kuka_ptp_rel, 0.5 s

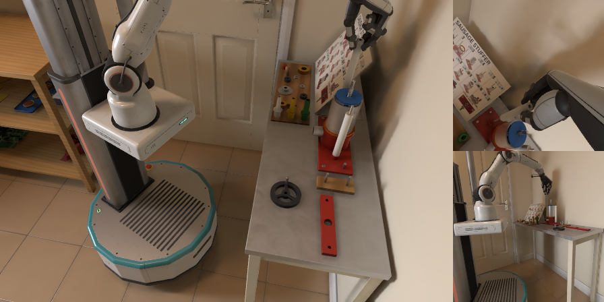R joints -39 27 65 -19 58 -19, 640 471 1108, 8 -6 -100, 75 66 2, 12, tips 21 48 176, 34 83 178, 8 79 177, -15 61 79, -31 59 72. Torso joints 458. Base. Camera 840 -543 1594, -40 57 -71, 82 57 -1

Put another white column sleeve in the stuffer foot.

PTP_REL {A1 -0.01, A2 0.08, A3 7.78, A4 2.23, A5 -9.32, A6 3.51}
GRIP(0.0)
SET_thumb({thumb_x -1.3, thumb_y -0.4, thumb_z -0.5})
SET_index({index_x -0.7, index_y -1.2, index_z -1.1})
